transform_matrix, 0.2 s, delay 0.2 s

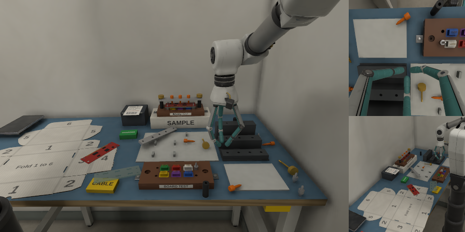R 370 -529 74, -1 -4 -100, 44 90 -4, 15, tips 0 -14 199, 12 7 199, -12 7 199. Base. Camera -218 -435 435, 91 11 -41, 10 -99 -4
matrix: -0.898 0.441 -0.005 0.370 0.441 0.897 -0.039 -0.529 -0.013 -0.038 -0.999 0.074; gripper: 0.015; thumb: 0.000 -0.014 0.199; index: 0.012 0.007 0.199; middle: -0.012 0.007 0.199
base: 0.000 0.000 0.000

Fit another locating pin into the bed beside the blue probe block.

matrix: -0.759 0.651 0.006 0.446 0.648 0.757 -0.084 -0.615 -0.060 -0.060 -0.996 0.079; gripper: 0.016; index: 0.011 0.007 0.199
